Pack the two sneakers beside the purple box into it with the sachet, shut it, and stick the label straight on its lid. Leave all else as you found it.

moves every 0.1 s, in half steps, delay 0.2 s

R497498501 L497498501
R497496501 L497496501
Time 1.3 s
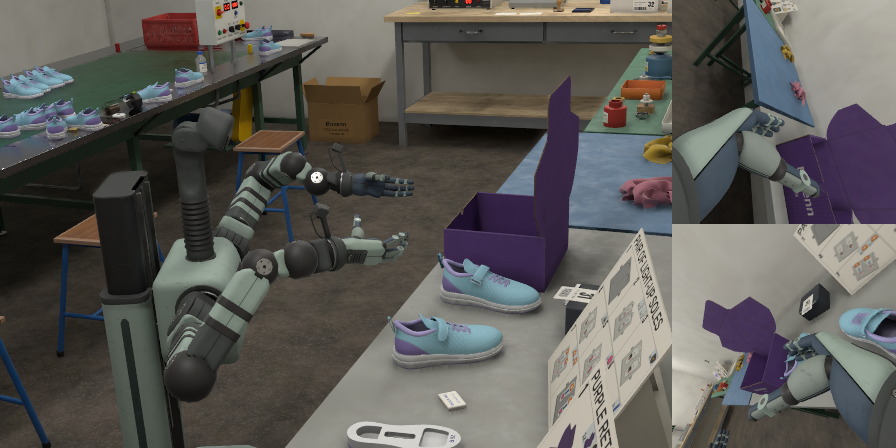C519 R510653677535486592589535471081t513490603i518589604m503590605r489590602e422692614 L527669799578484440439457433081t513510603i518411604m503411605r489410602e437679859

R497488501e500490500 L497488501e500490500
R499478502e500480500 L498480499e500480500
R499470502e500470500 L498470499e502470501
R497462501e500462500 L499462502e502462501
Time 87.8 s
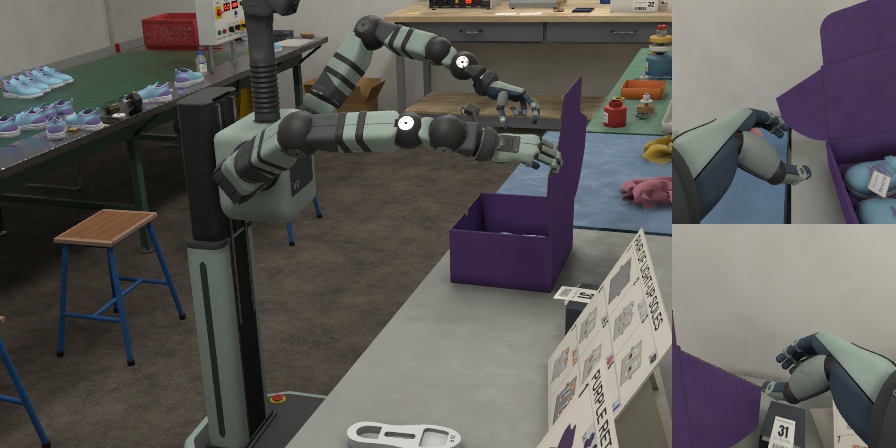C519 R589626678562565544574469440030t513518605i517561605m503561606r489561602e473609697 L603634797513580441401516501052t513492604i520427605m505428605r492466555e515588871

L592460505480512490500t500497500i500505500m500505500
L591470499485510490500t500497500i500504500m500504500
L583484489488508492500t500497500
L575496484492504495500i500503500
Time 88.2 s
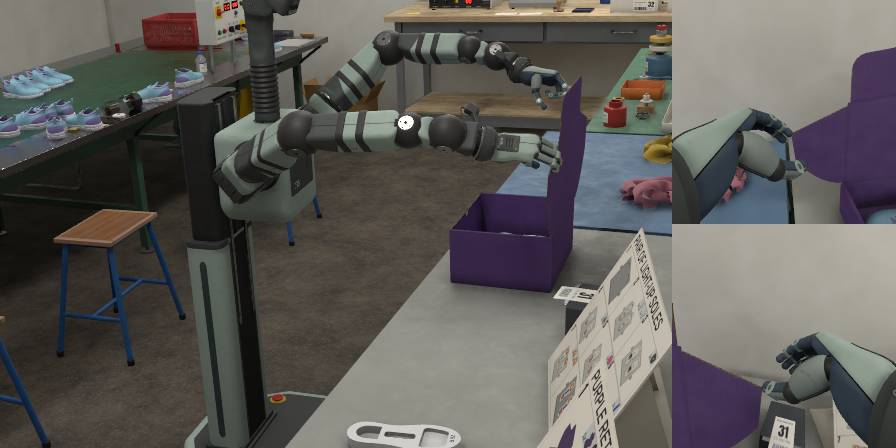C519 R589625678563565544574469440030t513518605i517561605m503561606r489561602e473608697 L623625799512570430404525508035t513485605i520438605m505437605r492466555e526598868

L555502485493502496500i500501500
L535502489i500499500
L517500496t500499500i500499500
hold
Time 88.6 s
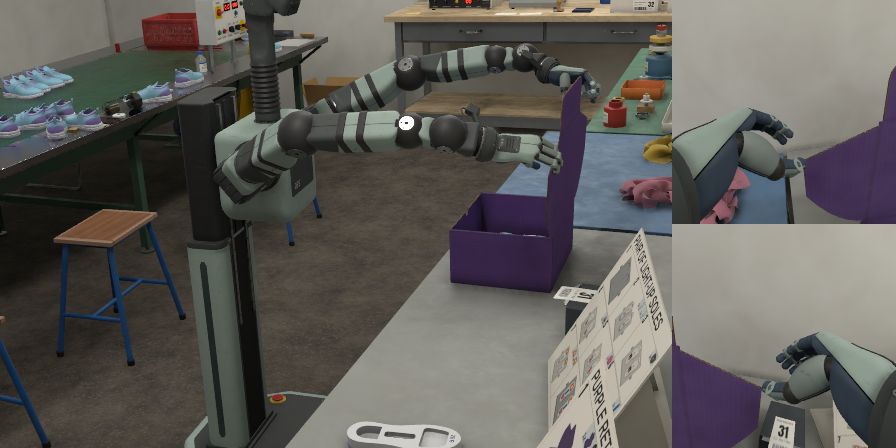C519 R590626677562565544574469440030t513518605i517561605m503561606r489561602e473608697 L638625795511566426405529511031t513483605i520440605m505440605r492466555e538612854

hold
L493498503498500499500
hold
Rt500502500m500498500r500499500 Lt500499500i500501500m500501500
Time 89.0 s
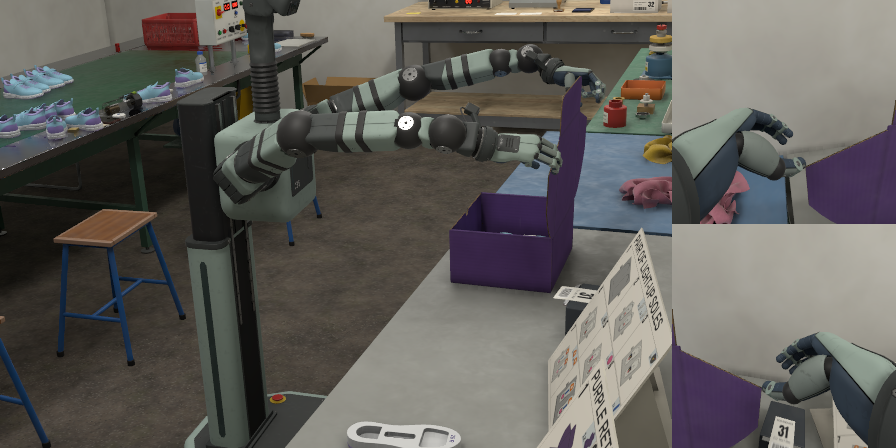C519 R589625678562565544574469441030t513518605i517561605m503561606r489561602e473608697 L640625795512566426405529511030t513482605i520439605m505440605r492466555e540618849

R501506510t500503500i500497501m500497500r500497500 L492508495
R504514519t500505499i500498500m500498499 L487518487t500494499i500503499m500502499
R508520524t500501500i500499500m500499500r500499500 L483522482t500498500i500502500m500502500
R510522525i500499500m500499500 L483522482t500497500
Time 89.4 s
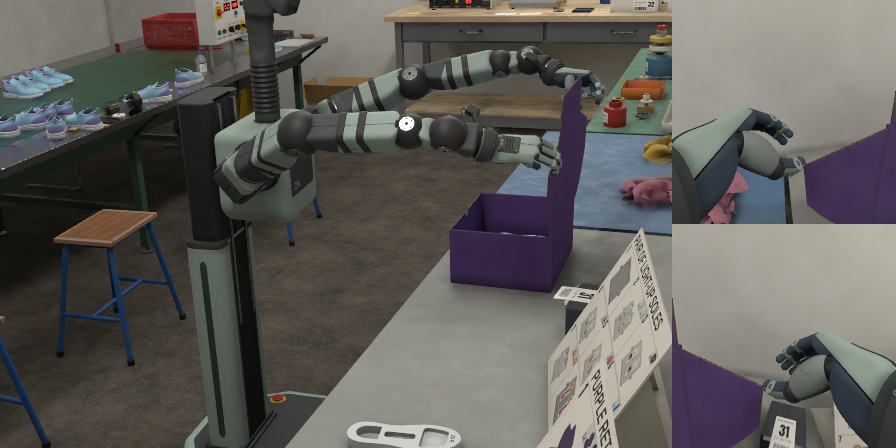C519 R590627679562565544574469441027t513520605i517560606m503559606r489559602e473608697 L639626794512565425405529511029t513481605i520440605m505441605r492466555e540617849

R510522525t500499500i500499500r500499500 L486524481t500501501i500499501m500499501
R509522527r500499500 L487524480t500499500i500501500m500501500
R509522527 L485524479t499500500m500501500
R508520524500502500500 L485524479m500501500
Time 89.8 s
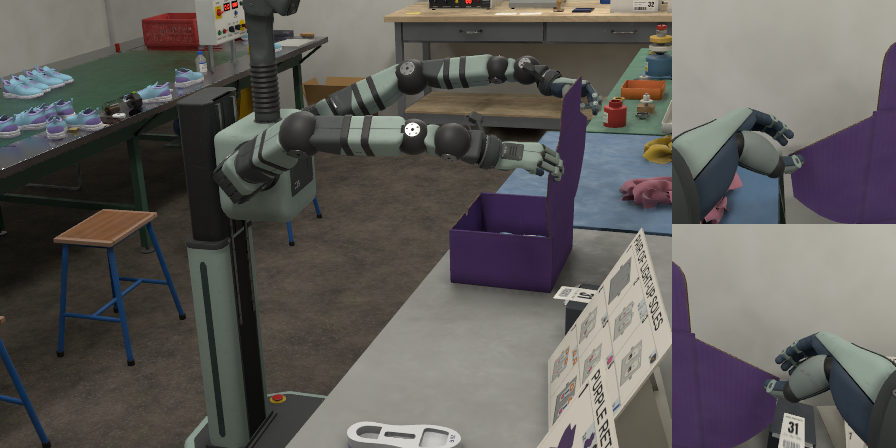C519 R592631683563565544574469440025t513521604i517558605m503558605r489558602e474609698 L637631789512565425405529510025t513479605i520441606m505442605r492466555e539615852

R504512517 L489516488t500501500
R499504509
L496498502
Ri500499500m500499500r500499500 Lt500499500m500501500
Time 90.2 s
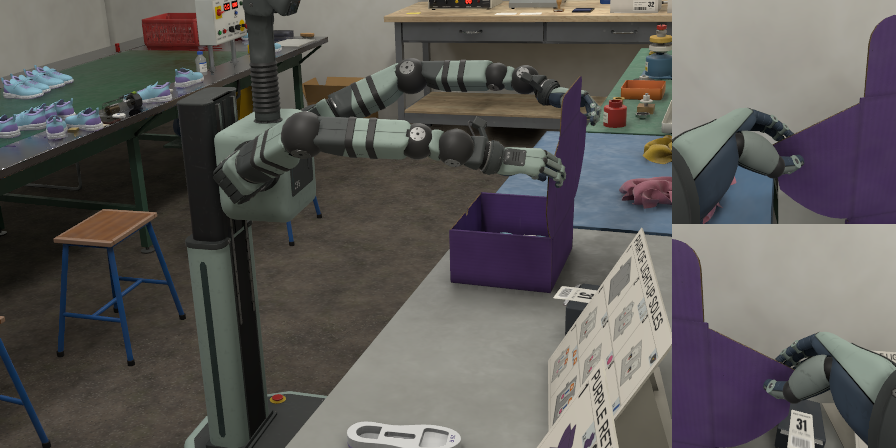C519 R594635687563565543574469440025t513521604i517558605m503558605r489558602e475609698 L635636786512565425405529510024t512479605i520442605m505443605r492466555e539614853

Rt500504500i500496500m500495500r500495500 Lt500495500i500504500m500505500
Ri500495500m500495500r500495500
Rt500504500i500495500m500495500r500495500 Lt500495500i500505500m500505500
Rt500503500i500495500m500495500r500495500 Lt500495500i500505500m500505500
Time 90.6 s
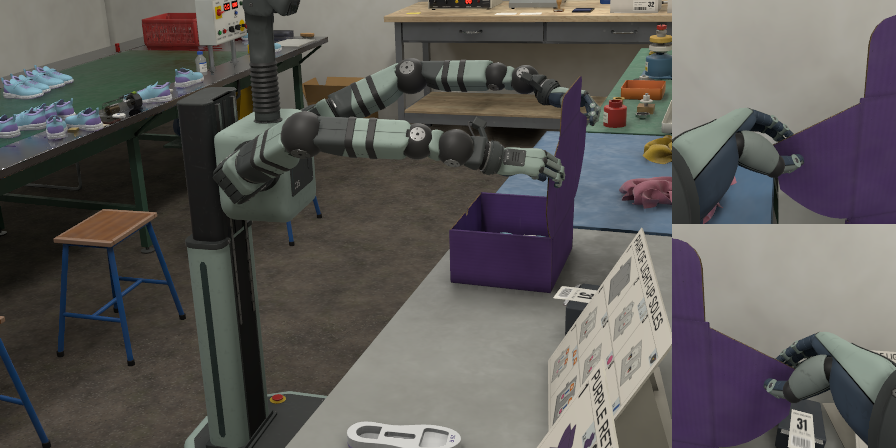C519 R594635688563565543574469440020t513522604i517556605m503555605r489555602e475609698 L635635786512565425405529510019t513477605i520444605m505445605r492466555e539614853

Rt500503500i500495500m500495500r500495500 Lt500495500i500505500m500505500
Rt499503500i500495500m500495500r500495500 Lt500495500i500505500m500505500
Rt499504500i500495500m500495500r500495500 Lt500495500i500505500m500505500
Rt500504500i500494500m500494500r500495500 Lt500495500i500505500m500505500
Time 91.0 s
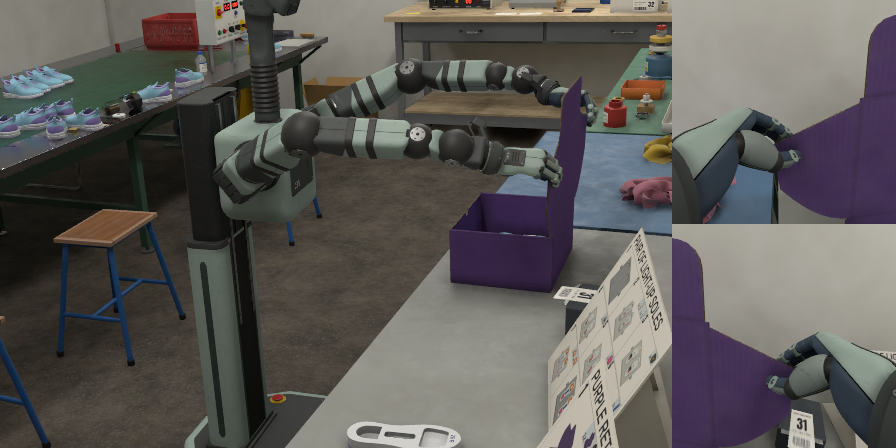C519 R594635688563565543574469440010t513526604i517549605m503549605r489549602e475609698 L635635786512565425405529510007t513471605i520450605m505451605r492466555e539614853

Rt500504501i500494500r500496500 Lt500495500i500505500m500505500
Rt500504500 Lt500495498i499502499m500502498
Rt501505498i500496498m500499499r500495500 Lt501490496i498504498m499504497r500500498
Rt501511496i499493497m500498498r500495500 Lt502484493i498506497m499506496
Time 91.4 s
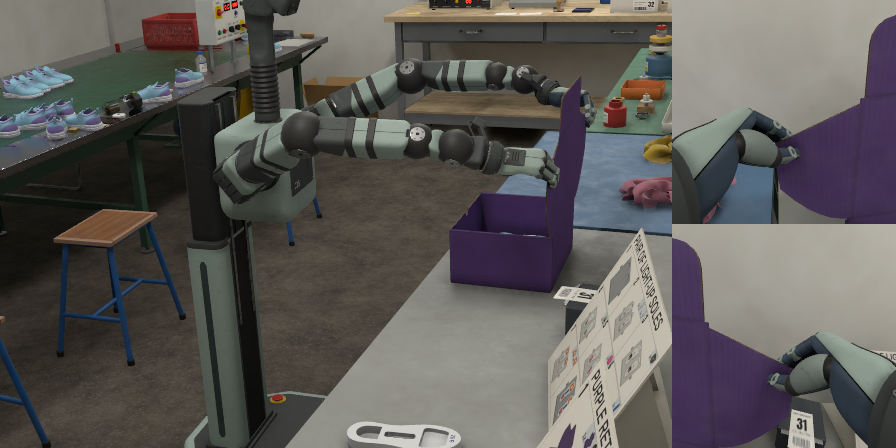C519 R594635688563565543574469440003t512529605i518545606m503543606r489543602e475609698 L635635786512565425405529510001t513468606i521454606m506456606r492466555e539614853

Rt502516494i499491496m500497498 Lt502486494r500500498
R499500502500500500500i499493497 Lt501486494i499507497m500507496r500500498
R495500504501502503500r501497498 L493498503502496501500t501487495r500500498
R491500506502506504500i500494497 L489498502503492502500r500500498
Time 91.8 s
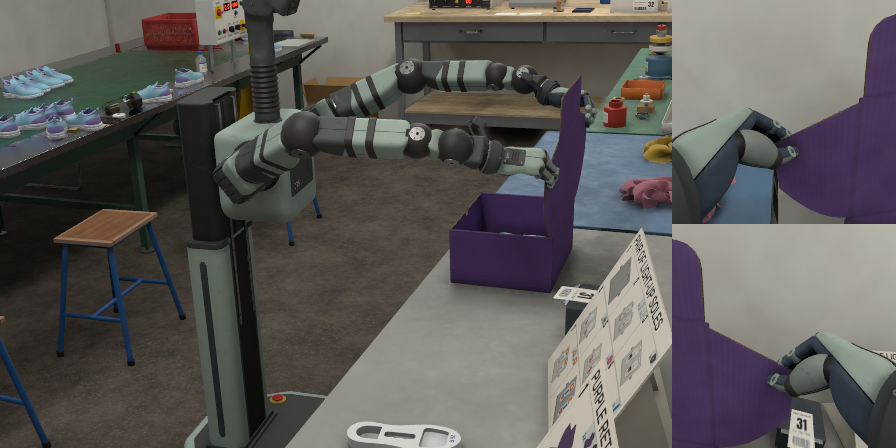C519 R594635688562565544574469440001t513528605i517543606m503540604r489539603e475609698 L635636785512565425405529511000t513466604i520455605m505455605r492466553e539614853

R485498512503514507500 L481496504505488508500
R479498515504520512500 L472496506507482512500m499507497r500500498
R475496520505524515500 L468496506507478514500
R475496524506524516500 L465494503506476516500
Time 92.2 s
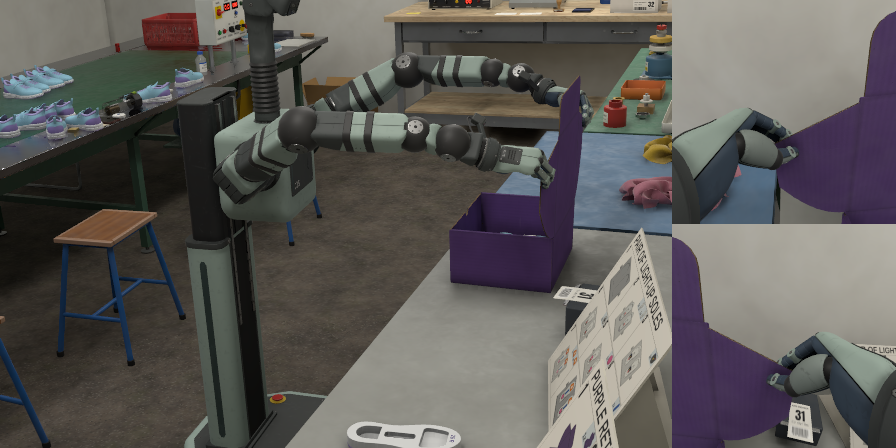C519 R592635689562567541571474435000t513528605i518542605m503540604r489539603e473607699 L633635786514568428403525505000t513466604i520455605m506455605r492466551e537610854

R475494527508526517500i500497498 L464494501505476518500t502487495m499508496r500499498
R477494528509526515500 L463494498505476518500
R479492532510526514500 L463496495504476519500
R481492533512526515500 L462494492503476518500
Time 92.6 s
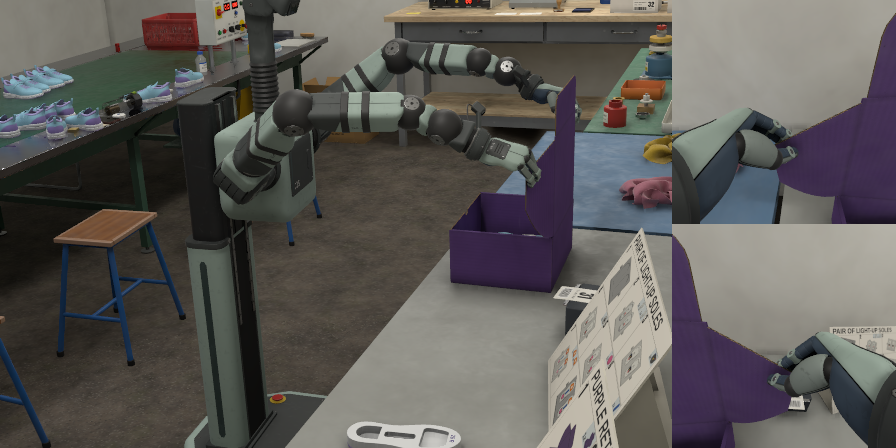C519 R586635692560573533561486422000t512529604i518540605m503541604r489541603e471599703 L627635788518573434402513488000t512466604i520456605m506455605r492465548e531601854

R483492534513526513500 L463494491500476519500t503487495i499505498r500499499
R483494534514526511500 L464496489499474521500
R486494536517526511500 L466498486499474521500
R489494536518526509500 L468498484497476519500
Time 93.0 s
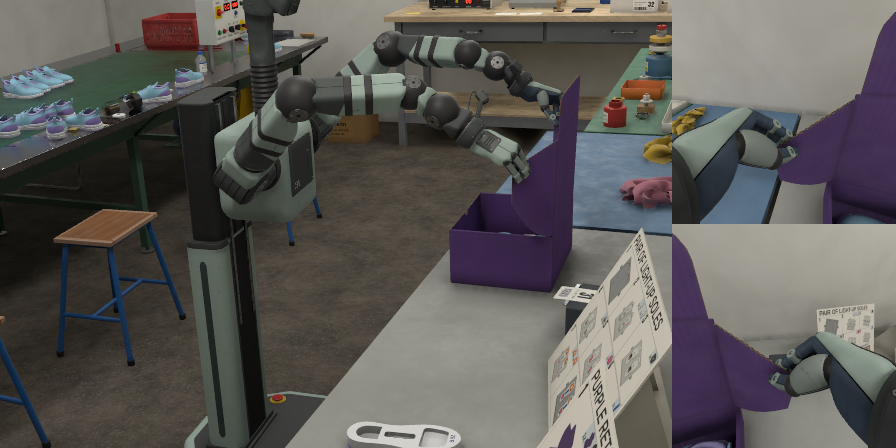C519 R583635698558576529546499411000t512530604i518540605m503541604r489540603e472594710 L620635787519576438404500470000t512466604i520456605m506456605r492464547e527595849

R492494535518526509500 L468498484494474520500
R493494536519526507500 L469498482493474519500
R495496537520526506500 L471498479491474518500
R495496537520526506500 L472500480491474518500
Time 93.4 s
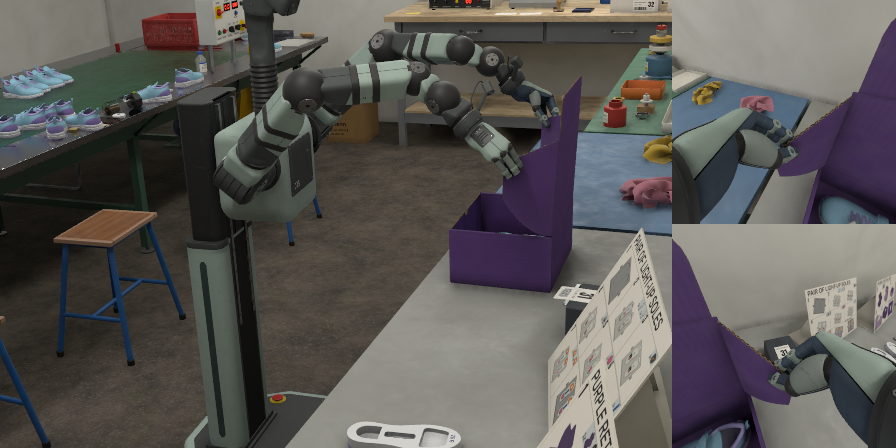C519 R581635704557577527527513405000t512530604i518540605m503541604r489540602e476591718 L614634784520577440413486453000t513466604i520456605m506456605r492464547e524593842

R498496537521526504500 L474500478489474517500
R501496536522526502500 L475500477486474517500
R503498535522526500500i499498498m501497498 L477502476485474516500
R506498535521526497500 L478504474486476515500
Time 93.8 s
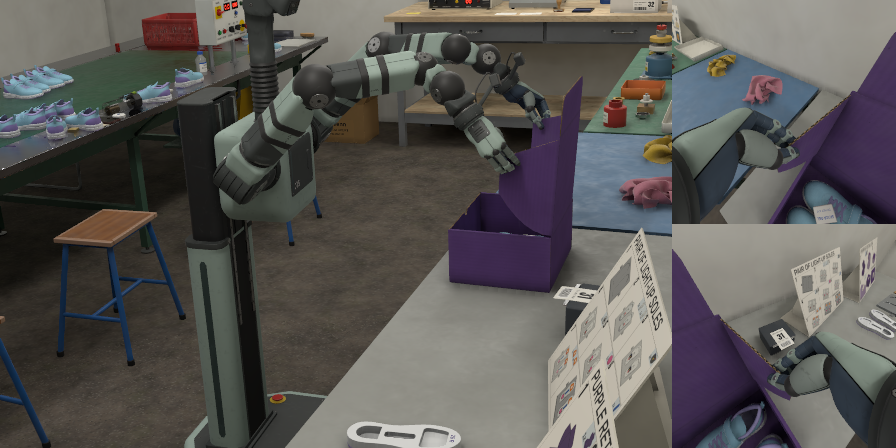C519 R580634711560575526507528404000t513530604i518541605m503541604r489540603e481591725 L609634779523575438426472439000t513467604i520456604m506456605r492464547e522593834

R504500534519524496500 L477506476486478510500
R498504532518520495500 L475510479487480506500
R489510528512512493500 L473516490489484498500
R479516525505506489500 L468520501492490490500t502484494i499503499
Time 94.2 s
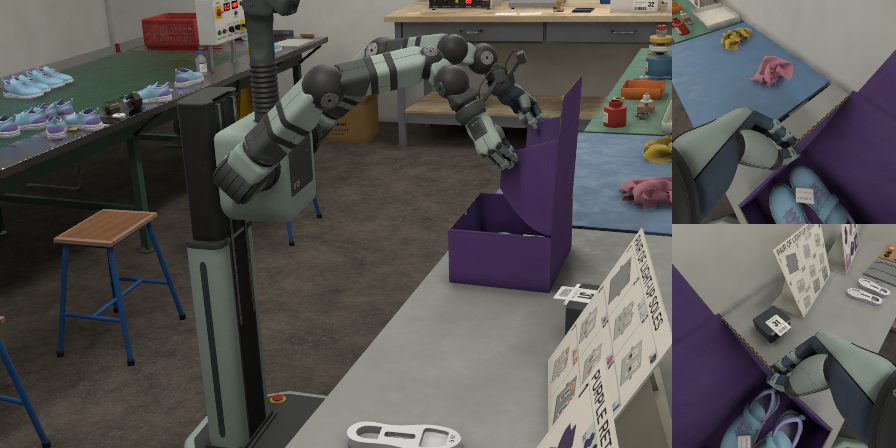C519 R581635717566571524490540409002t513529604i517542605m504543605r489541603e486593731 L606634774529571436441460430001t513468605i520456605m506454605r492464547e521595826

R473520520501502487500e473498454 L465524506495494485500
R468524520499498487500 L463528510496496481500
R469526518497498486500 L463530510496496481500
R471528519497498486500i500498499m500493497 L466530509496496481500i499504499m498510495e507498530
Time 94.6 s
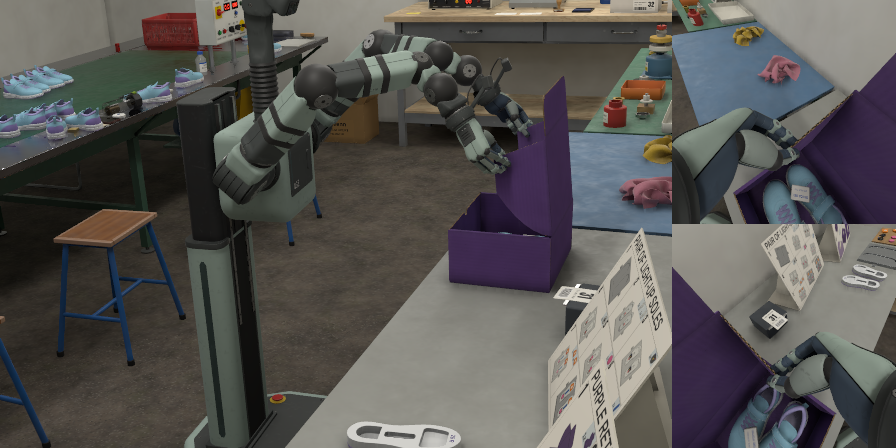C519 R577638721573565521488542410003t512527605i517542605m504544605r489541603e482591726 L600638775541565436444462426000t512468604i520456605m506454606r492464547e520592833

R472530518497496486500 L469534511499498480500
R474534514498494489500 L471536512499498480500
R474536512498492489500 L472538513499498480500
R475536510496490488500 L476538515499500480500
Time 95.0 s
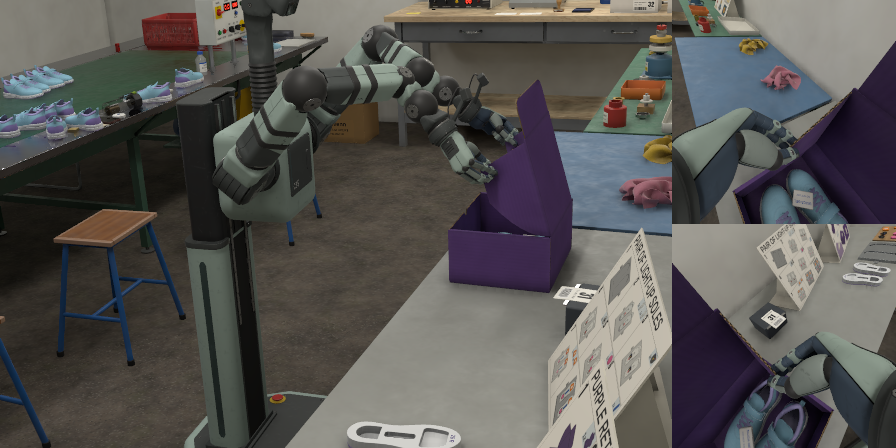C519 R570643723579559518492539408003t511528605i517542605m505544605r489541603e477591719 L593643777553557437441470425000t512467604i520456605m504454605r492464547e520590839

R476538508496490488500t505517495m499493496r501496498 L479540515500500478500
R477540506496490488500 L479542515498500477500
R478540508495490490500 L481542511499500480500
R480538506495490490500 L484540511499500480500
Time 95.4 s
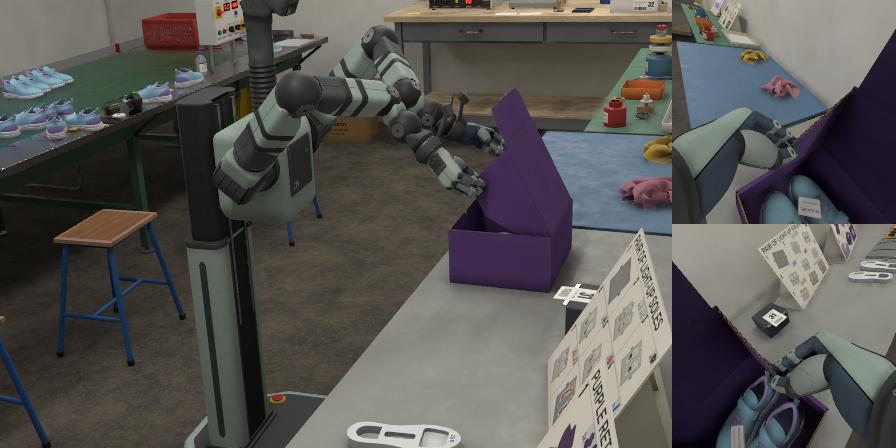C519 R565650725583553520500535406003t511527605i517542605m503543605r489540603e473592714 L588651780562547437438480424000t513467604i520456605m504455605r492464547e520590839

R485528505495492492500 L486532510498500484500e497508465
R489520502499494494500t505515495i500499499m501495497r501498499 L491522506499502490500e490502467
Rt502506499m501498499r500499500 L495512504
Rt500499500i500501500m500501500r499500500 L498506503501500498500
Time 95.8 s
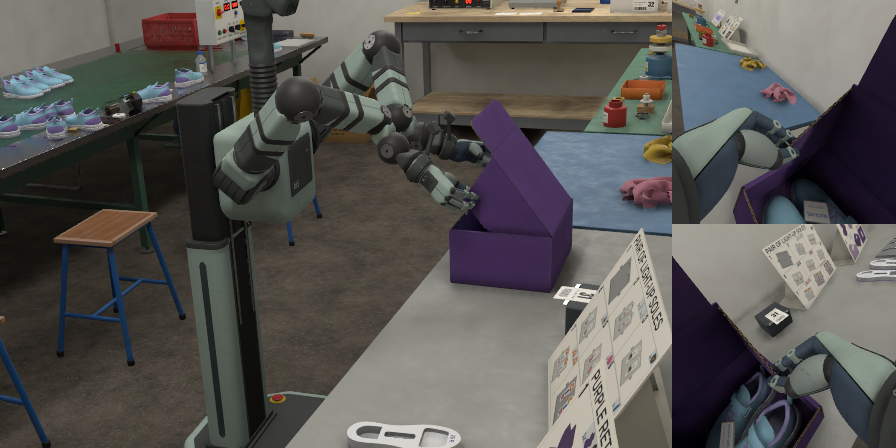C519 R561657725585548521507530405003t511527605i517542605m503543605r489540603e473594711 L585657782568538437436487424000t513467604i520456605m504455605r492464547e521592833

R500500504500498500500r500501500
hold
Rt500501500i500502501m500502500r501502500
Rt500499499i500504501m500503500r500503500
